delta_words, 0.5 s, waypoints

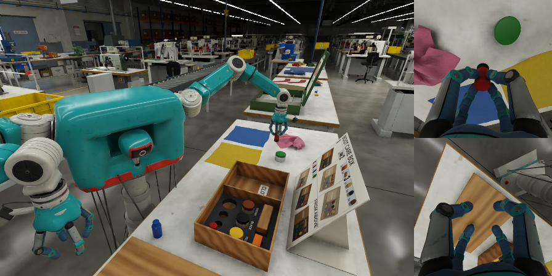R -306 414 326, 1 100 0, 55 0 83, 48, tips 0 -30 123, 31 0 123, 0 31 123, -31 0 123. L 390 495 1084, 1 100 1, -10 1 -99, 20, tips 0 16 123, 17 0 123, 0 -18 123, -17 0 123. Base. Camera 616, 0 43 90, 100 1 0

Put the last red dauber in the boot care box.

R right 0 open 1t500500500i500500500m500500500r500500500 L left 38 up 54 near 58 ccw 3 close 15t500489495i483500492m500516492r516500492 B500500500
